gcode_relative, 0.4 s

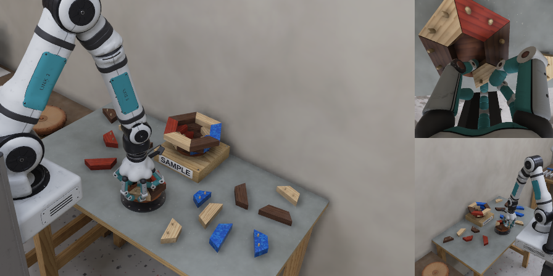R 380 -112 65, 4 2 -100, -90 -43 -5, 34, tips 0 -31 151, 26 -8 108, 12 18 148, -12 18 148, -25 -9 108. Base. Camera -464 -790 1048, 72 39 -58, 52 -85 8

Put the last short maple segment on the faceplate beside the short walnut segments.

G91 G1 X0.0 Y0.0 Z0.0 A0.0 B0.0 C0.0 S39.9
M100 (thumb) 0.0 -7.6 -0.1
M100 (middle) 1.9 3.8 1.3
M100 (ring) -2.5 4.7 1.0
